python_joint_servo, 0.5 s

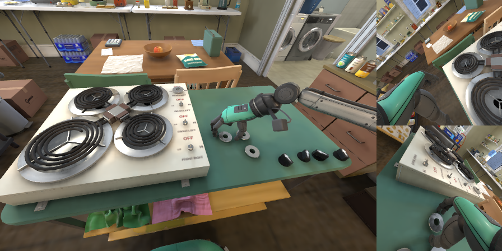R joints 78 77 -71 116 101 -54 -32, 475 -219 815, 0 0 -100, 45 90 0, 60, tips 15 9 124, 24 84 126, 6 85 125, -10 40 66, -21 39 60. L joints 89 82 -47 109 81 -84 25, 517 380 1024, 0 0 -100, -100 0 0, 96, tips 15 12 123, 21 -106 124, 4 -106 125, -13 -107 122, -28 -104 102. Torso joints 155. Base. Head -10 33. Camera 193 -15 1193, 67 -14 -73, -17 -98 4
right.servo_j([1.363, 1.351, -1.234, 2.032, 1.759, -0.940, -0.555])
right.gripper.move(0.060)
right.move_thumb(0.015, 0.009, 0.124)
right.move_index(0.024, 0.084, 0.126)
right.move_middle(0.006, 0.085, 0.125)
right.move_ring(-0.010, 0.040, 0.066)
right.move_little(-0.021, 0.039, 0.060)
left.servo_j([1.557, 1.433, -0.822, 1.910, 1.419, -1.468, 0.440])
left.gripper.move(0.096)
left.move_thumb(0.015, 0.012, 0.123)
left.move_index(0.021, -0.106, 0.124)
left.move_middle(0.004, -0.106, 0.125)
left.move_ring(-0.013, -0.107, 0.122)
left.move_little(-0.028, -0.104, 0.102)
torso.move(0.155)
base.move(0.000, 0.000, 0.000)
head.move(-0.174, 0.576)

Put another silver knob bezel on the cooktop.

right.servo_j([1.362, 1.350, -1.235, 2.031, 1.758, -0.938, -0.556])
right.gripper.move(0.048)
right.move_thumb(0.015, 0.016, 0.124)
right.move_index(0.024, 0.077, 0.125)
right.move_middle(0.006, 0.077, 0.125)
right.move_ring(-0.010, 0.040, 0.065)
right.move_little(-0.021, 0.039, 0.059)
